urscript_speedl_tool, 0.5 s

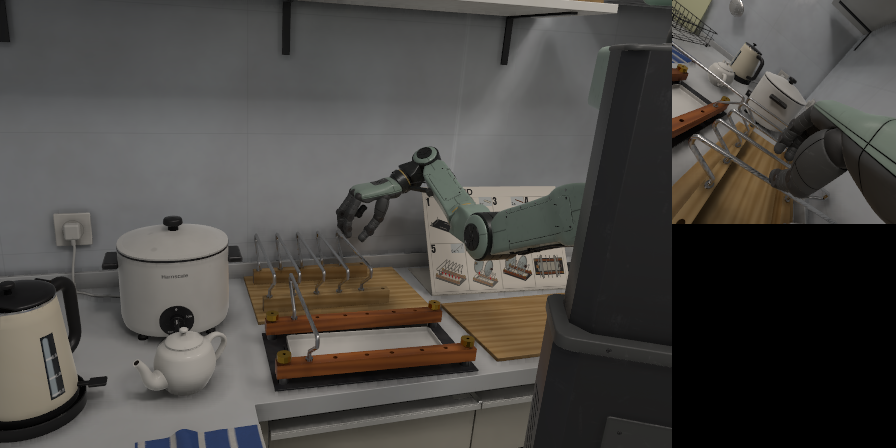R 71 443 1340, -33 94 -10, -90 -34 -26, 23, tips 20 35 149, 31 77 150, 8 78 150, -14 48 79. Base. Camera 619, 1 30 95, 100 -5 0

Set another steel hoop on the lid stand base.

speedl(in_tool([-0.026, -0.028, 0.018, -0.01, 0.01, 0.00]), a=5)
rq_move(202)
set_thumb([0.000, 0.000, 0.000])
set_index([0.000, 0.000, 0.000])
set_middle([0.000, 0.000, 0.000])
set_ring([0.000, 0.000, 0.000])
set_base([0.000, 0.000, 0.000])
